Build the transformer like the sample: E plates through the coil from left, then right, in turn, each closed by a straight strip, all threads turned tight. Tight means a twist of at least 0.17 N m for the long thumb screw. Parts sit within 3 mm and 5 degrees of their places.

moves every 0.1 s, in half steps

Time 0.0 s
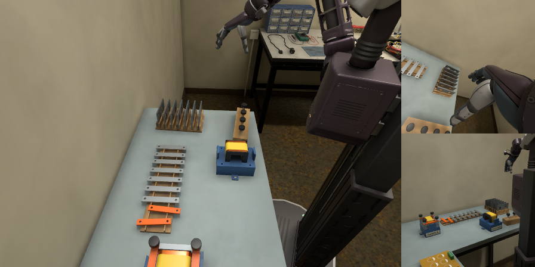C541 R528568442500600500410500543080t513490603i518589604m503590605r489590602l476588586e602517475

R499500496
Rm500499500
Ri498500500m500484499r500491501l500498501
Ri496500500m500463488r500464495l502480506
Ri496500500m501454468r502447472l505455497
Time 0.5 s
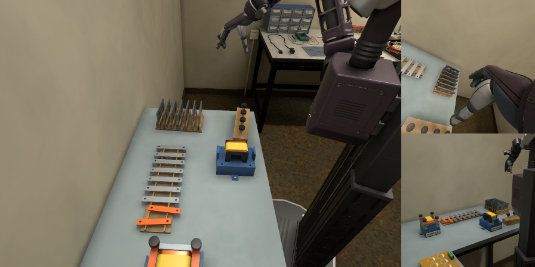C541 R528569442500600500410500543072t513490603i515589604m503560598r489563601l478574591e602517475

Rm502466464r502458456l506450473
Rm501486475r502482464l503470461
Rl502491470
Rm500499494l500500487
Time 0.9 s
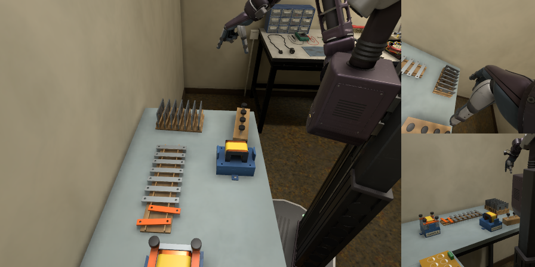C541 R528569442500600500410500543060t513489603i513588604m505537566r491533559l482532553e602517475

Rr500501496
R500494498r500500498
R500482498r500500498l500500499e500482500
R500464498r500500499e500464500
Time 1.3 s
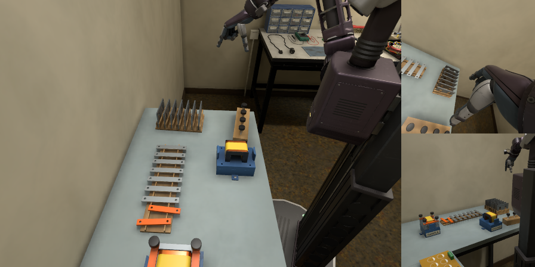C541 R528567442500600500410500543060t513489603i513588604m505536563r492533556l482532551e603516475

R499448496e500452500
R501444496e502452500
R502446498e502454500
R500454498e500456500
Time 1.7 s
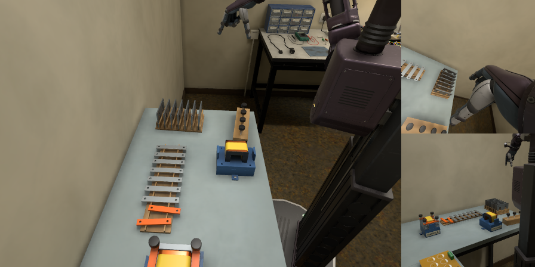C541 R528556442500600500410500543060t513489603i513588604m505536563r492533556l482532550e603507475

R499456496e500456500
R499462496e498456500
R499476496e498464500
hold
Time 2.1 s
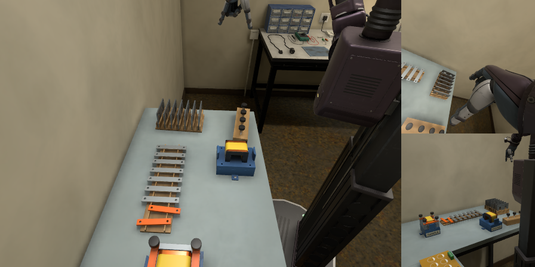C541 R528549442500600500410500543060t513489603i513588604m505536563r492533556l482532550e603499475

hold
hold
hold
hold
B500502501
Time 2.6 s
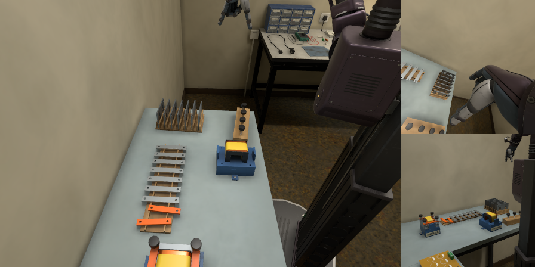C541 R528550442500600500410500543060t513489603i513588604m505536563r492533556l482532550e602498475

B500511506
B499526515
B499540522
B499546525
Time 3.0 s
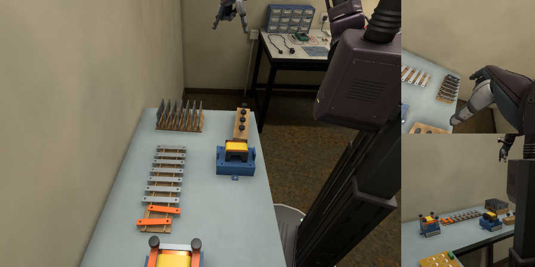C541 R522549427500600499408500539060t513489603i513588604m505536563r492533556l482532550e595498465

B499541522
B499526514
R510498517
hold
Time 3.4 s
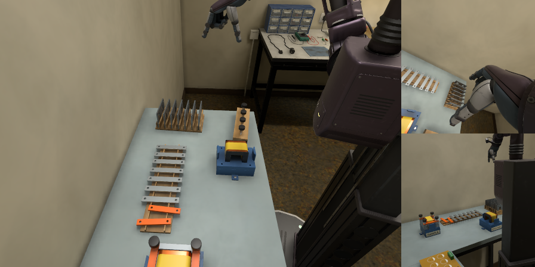C541 R516549413500600500406500535060t513489603i513588604m505536563r492533556l482532550e588498453

hold
hold
hold
hold
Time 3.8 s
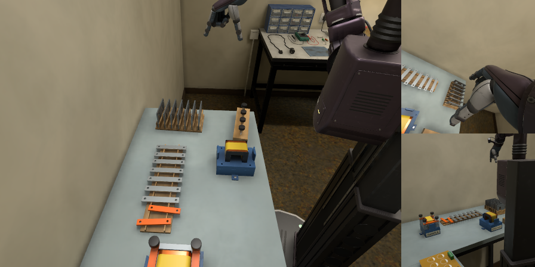C541 R517549415500600500406500535060t513489603i513588604m505536563r492533556l482532550e588498454

hold
hold
hold
hold
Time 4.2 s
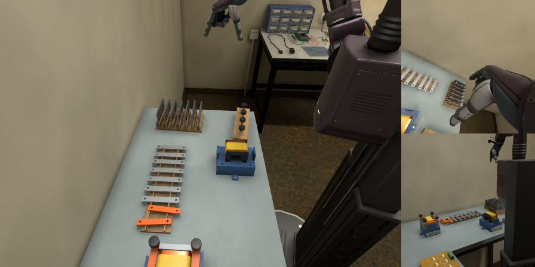C541 R517549415500600500406500535060t513489603i513588604m505536563r492533556l482532550e588498454

hold
R499500506508484497500t500510501i499489501
R498500520518468496500t500512501i499488501
R498500534526452495500t500514500i500488500
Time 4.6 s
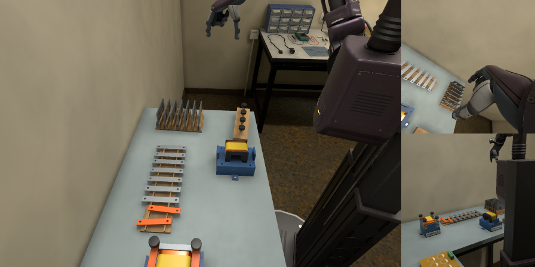C541 R517549418501600507403500522044t513500604i512577606m505536563r492533556l482532550e588500456

R498500538530444495500t500512500i500491500
R500500538532440499500t500506500i500495500m500500499e513528543
R500500536532440501500t500504500i500497500e519528542
R502500534531440505500t500506500i500496500e521530544
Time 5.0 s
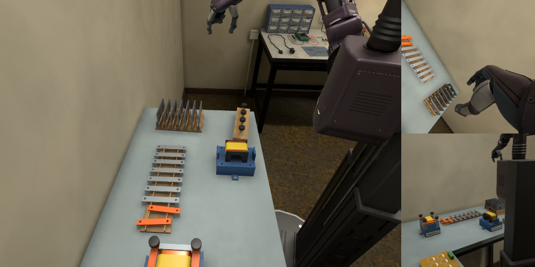C541 R516549427495596528402500482032t513509604i513570605m505536562r492533556l482532550e590505464

R502500534531440509500t500499500i500499500e523536548
R502502536530440513500t500499500e530540551
R502502536530440515500
R504502538528438517500
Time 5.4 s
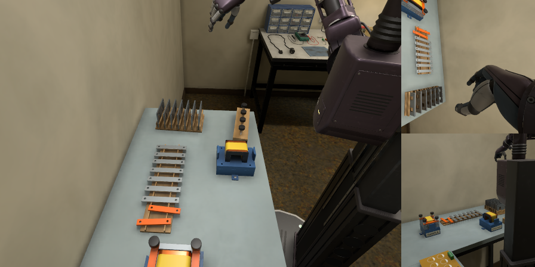C541 R516549435472587540418500443031t513509604i513569605m505536562r492533556l482532550e595513474

R504502538526438519500
R504504538522440522500
R504512540521442524500
R504538538516446522500
